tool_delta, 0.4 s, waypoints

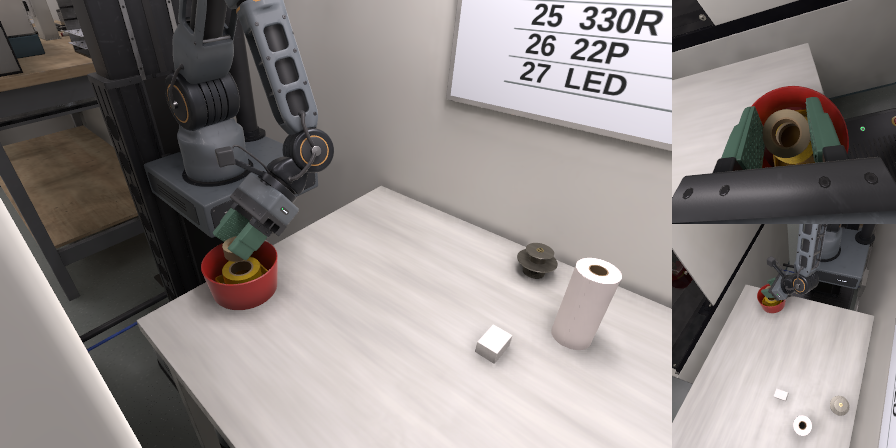R -175 382 525, -64 57 -51, -63 0 78, 42. Camera 483, -2 56 83, 100 3 0

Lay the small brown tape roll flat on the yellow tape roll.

R484500512500500500497
